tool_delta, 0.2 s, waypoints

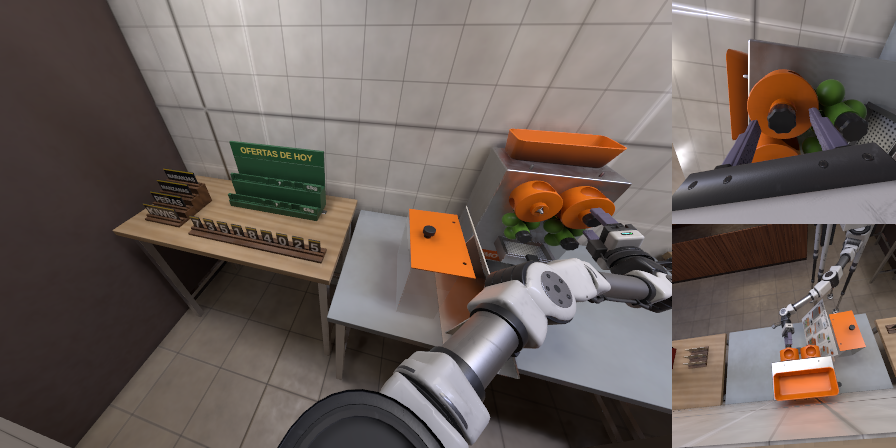R 713 403 472, 26 0 96, 35 93 -9, 68. Base. Camera 724, 0 65 76, 100 0 0

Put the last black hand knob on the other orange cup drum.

R500500482 B500500500
